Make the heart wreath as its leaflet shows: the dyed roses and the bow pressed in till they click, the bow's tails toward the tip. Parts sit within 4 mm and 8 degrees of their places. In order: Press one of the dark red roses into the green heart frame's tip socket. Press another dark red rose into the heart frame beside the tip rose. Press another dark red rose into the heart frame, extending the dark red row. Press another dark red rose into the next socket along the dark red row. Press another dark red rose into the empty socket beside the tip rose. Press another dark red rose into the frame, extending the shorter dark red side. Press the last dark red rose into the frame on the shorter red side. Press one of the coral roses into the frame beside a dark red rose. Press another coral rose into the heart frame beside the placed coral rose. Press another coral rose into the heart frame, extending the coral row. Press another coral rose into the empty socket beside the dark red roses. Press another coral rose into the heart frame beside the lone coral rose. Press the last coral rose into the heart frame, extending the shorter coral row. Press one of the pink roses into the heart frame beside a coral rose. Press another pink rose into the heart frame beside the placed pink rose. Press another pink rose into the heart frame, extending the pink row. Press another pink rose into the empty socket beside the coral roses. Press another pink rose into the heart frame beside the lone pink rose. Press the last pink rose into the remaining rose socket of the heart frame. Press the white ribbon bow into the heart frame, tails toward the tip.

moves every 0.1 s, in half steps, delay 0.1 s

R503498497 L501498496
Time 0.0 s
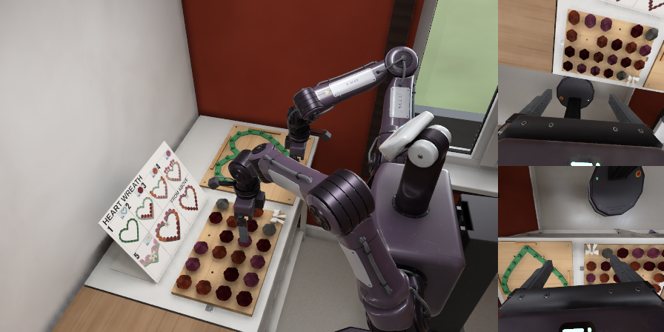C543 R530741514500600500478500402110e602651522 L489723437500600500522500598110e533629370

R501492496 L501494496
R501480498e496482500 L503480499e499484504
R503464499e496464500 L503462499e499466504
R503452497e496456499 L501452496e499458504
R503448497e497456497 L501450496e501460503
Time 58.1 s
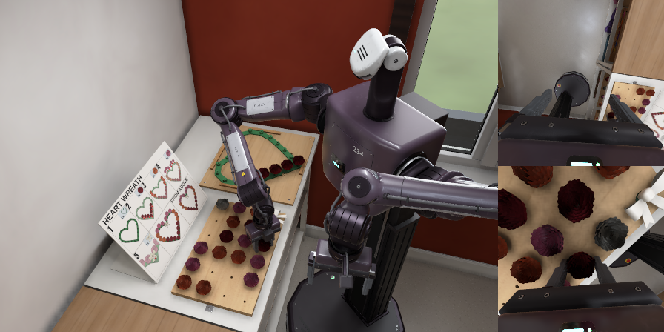C543 R498798472500600500589500546049e472695533 L540706377500600500403500524110e614630366

hold
R501496503
R501486503
R502468501
R500442504
R497426514
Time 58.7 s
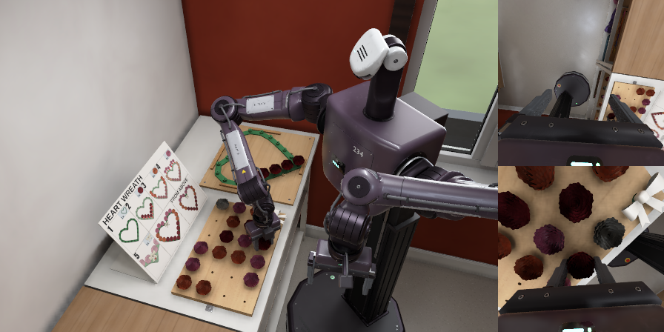C543 R498793472499600500589500546049e472692535 L540706377500600500403500524110e614630366

R489436545
R481456578501500498500e525462591
R478478596e541468610
R478492601
R484498603
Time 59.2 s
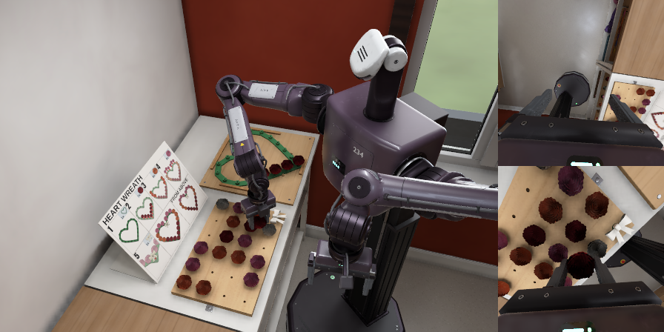C543 R494780490500600500589500546049e481683560 L540706377500600500403500524110e614630366

R488500603
R495500603
R501500603
R505500603
R512498603
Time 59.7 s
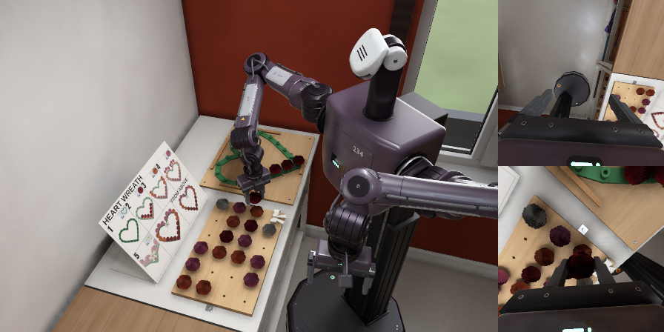C543 R492780519500600500589500546049e510679586 L540706377500600500403500524110e614630366

R517498601e623484547
R524500599e622486534
R531500598
R535498597
R541498593
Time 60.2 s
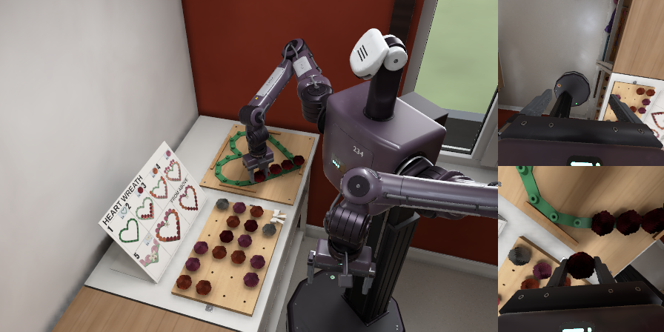C543 R498780547500600500589500546049e544673594 L540706378500600500403500524110e614630366

R548500592e601470489
R553500589e588460483
R558500584e552430477
R563500582e521410474
R563500580e502412473
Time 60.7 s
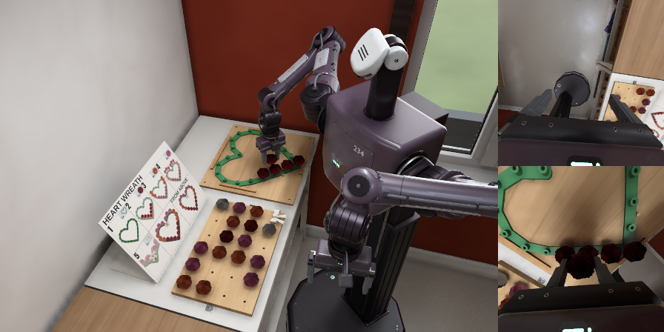C543 R512781572500600500589500546049e562657589 L540706378500600500403500524110e614630366

R567500575e487422473
R569500572e477434476
R559498557e477454482
R546498541e481472488
R529500524e483484494
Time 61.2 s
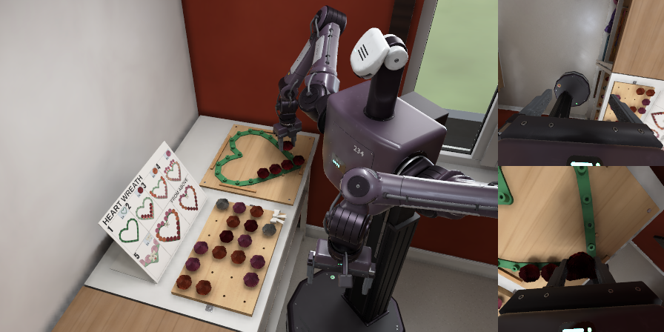C543 R528781590500600500589500546049e557641583 L540706377500600500403500524110e614630366

R517500511e484490498
R509500505e481492499
R506500502e481494499
hold
hold
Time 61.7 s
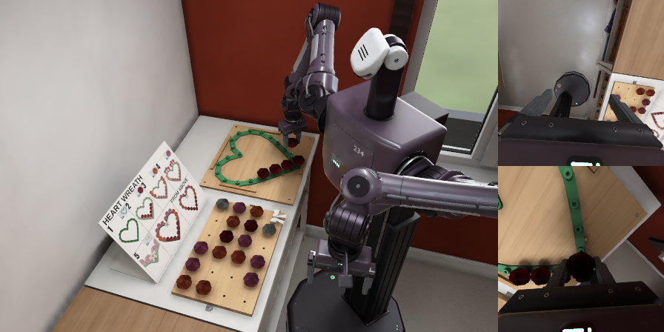C543 R532781593500600500589500546049e553639583 L540706377500600500403500524110e614630366

hold
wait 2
R503498499
R503498497
hold
hold
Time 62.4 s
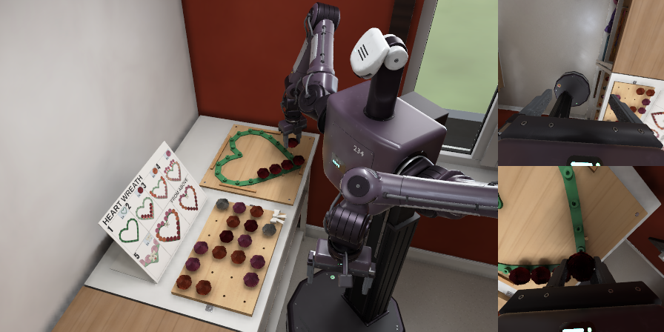C543 R532781592500600500589500546049e553639583 L540706377500600500403500524110e614630366

hold
R502514501e480508507
R502532501e457520516
R500542500e450530519
R502546501e450534519
R502538501e462532515
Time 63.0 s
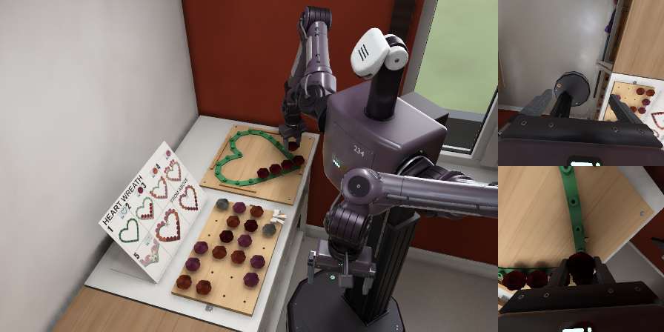C543 R532788592500600500589500546049e543645587 L540706377500600500403500524110e614630366

R502526501e483524511
R503520499
R503518499
R503518499
R503518499
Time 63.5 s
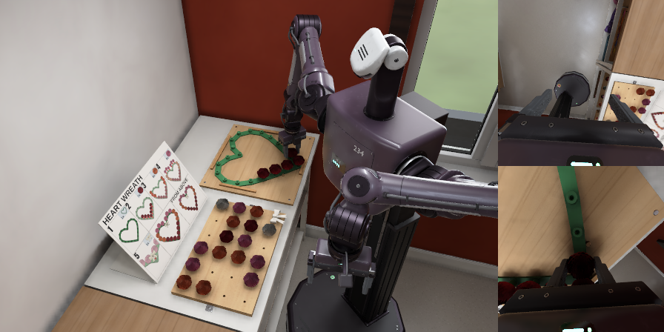C543 R532795593500600500589500546049e539650589 L540706377500600500403500524110e614630366

R503520499
hold
hold
hold
R503510499497500501510
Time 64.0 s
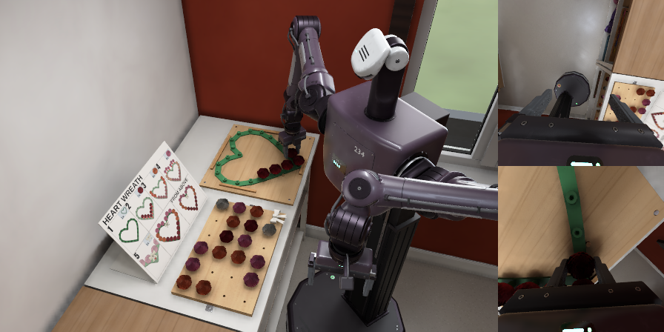C543 R532795593500600501589499546049e539651589 L540706377500600501403500524110e614630366

R503502499497500501511
R503500499
hold
hold
R503494499
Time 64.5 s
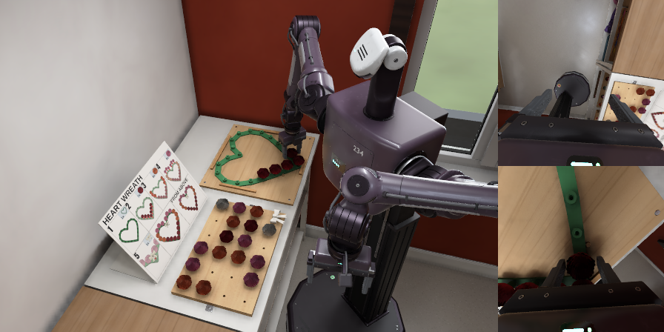C543 R532795593500600500589500546060e540650589 L540706378500600500403500524110e614630366

R503482499
R501466498
R493444491
R481430478e508438467
R458450454e484456475
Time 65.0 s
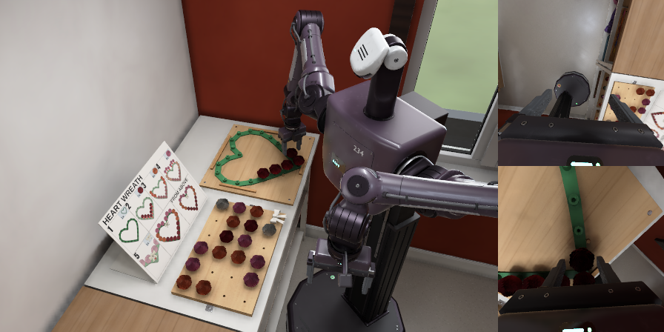C543 R530786591500600500589500546060e542640584 L540706378500600500403500524110e614630366

R437478429e474488490
R429494417e475510503
R430500415e475522510
R435500413500500500500e471532514
R442500411e466538517
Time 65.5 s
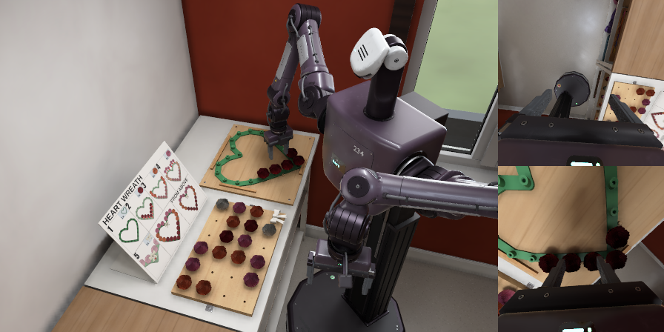C543 R512781571500600500589500546060e535642584 L539706377500600500403500524110e614630366

R446500406e457548516
R450502401e449558515
R455502401
R457504400
R464506398
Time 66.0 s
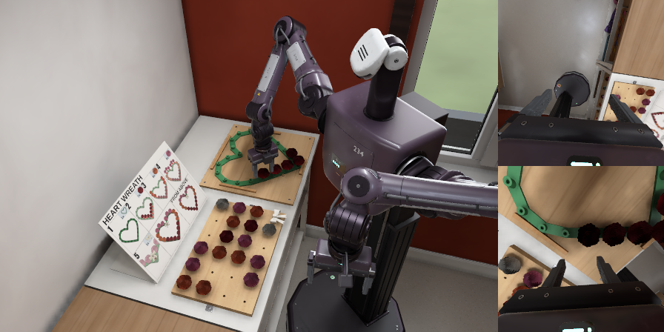C543 R498781544500600500589500546060e520658588 L540706377500600500403500524110e614630366

R469506398
R474506396
R479510393
R483512393
R486512396e427594429
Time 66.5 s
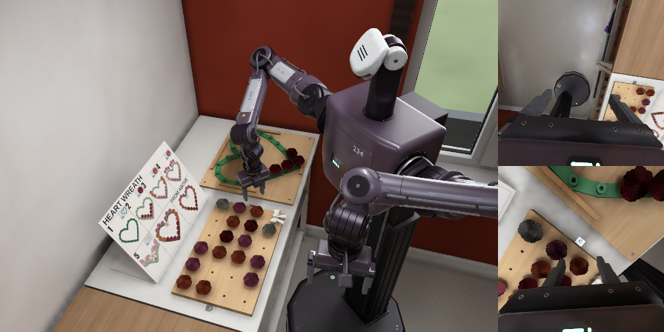C543 R489784515500600500589500546060e499686579 L540706377500600500403500524110e614630366

R491512411e439572429
R497510430
R502508456
R502504477
R504500491
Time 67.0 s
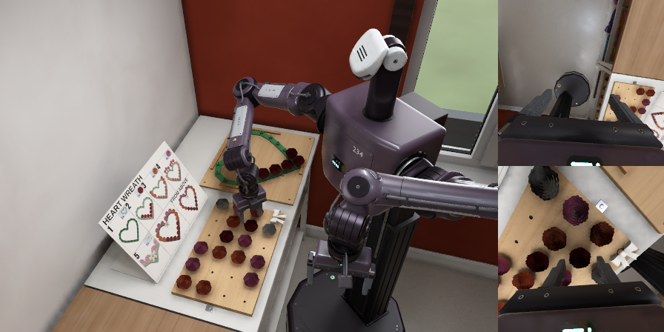C543 R487787495500600500589500546060e489699566 L540706377500600500403500524110e614630366

R503500497
hold
hold
hold
R500512500
R500526500
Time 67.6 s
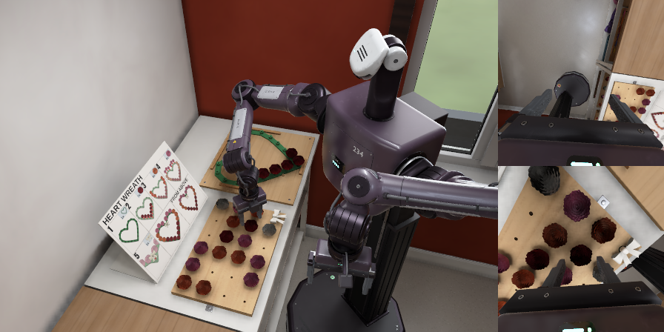C543 R487787495500600500589500546060e489699565 L540706377500600500403500524110e614630366

R502534501
R502536501
R502532501
R502522501
R502512501
